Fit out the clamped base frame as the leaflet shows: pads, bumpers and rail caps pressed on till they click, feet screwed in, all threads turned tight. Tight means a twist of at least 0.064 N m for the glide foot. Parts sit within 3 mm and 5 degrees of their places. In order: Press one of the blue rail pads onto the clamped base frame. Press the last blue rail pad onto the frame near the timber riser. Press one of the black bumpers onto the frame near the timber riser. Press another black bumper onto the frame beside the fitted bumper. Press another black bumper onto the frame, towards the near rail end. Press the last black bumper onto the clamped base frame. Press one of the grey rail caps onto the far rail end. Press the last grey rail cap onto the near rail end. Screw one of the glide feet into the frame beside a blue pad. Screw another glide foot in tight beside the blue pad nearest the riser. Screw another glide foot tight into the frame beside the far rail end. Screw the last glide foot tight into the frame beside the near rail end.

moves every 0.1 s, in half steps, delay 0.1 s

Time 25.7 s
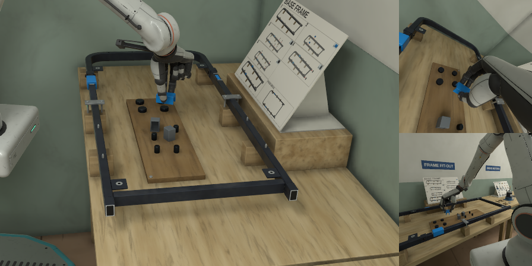C527 R485669642503599513524487596024t521545676i534590678m509590677r486560580l469559572e393554589

R550464557502542498500
R550468555500544498500
R552470555500544496500
R548474553502542496500
R543480549502538496500
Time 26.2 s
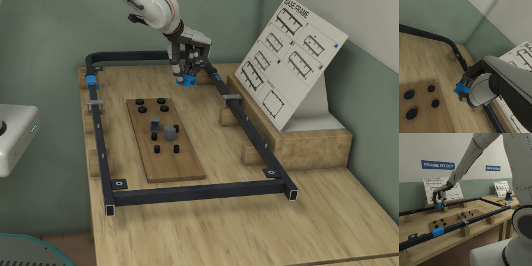C527 R499660658507599510560488579024t521545676i534590678m509590677r486560580l469559572e390553594

R539484544500534496500
R533488538500528496500
R528490532500524496500
R526492528500522496500
R524492529500522496500
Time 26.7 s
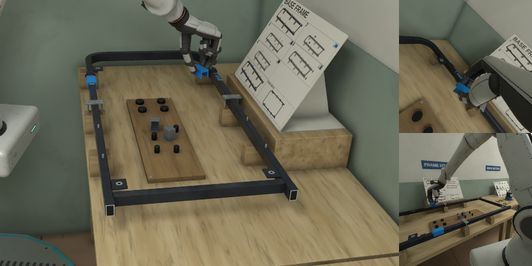C527 R509657669510599507580487559024t521545676i534590678m509590677r486560580l469559572e392555600

R524494531502522498500
R526494528500522498500
R526496526500520498500
R526496530500522498500
R530504534500526498500
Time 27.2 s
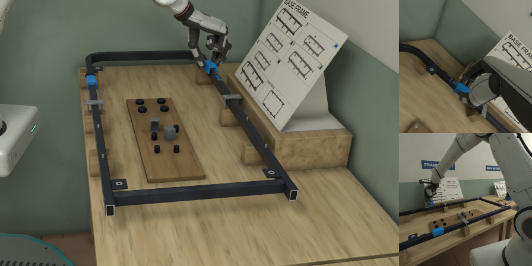C527 R516656676512599506589486543024t521545676i534590678m509590677r486560580l469559572e396558607

R537510540500530498500
R528518528500524498500
R513524515500514498500
R504520502
R500508500
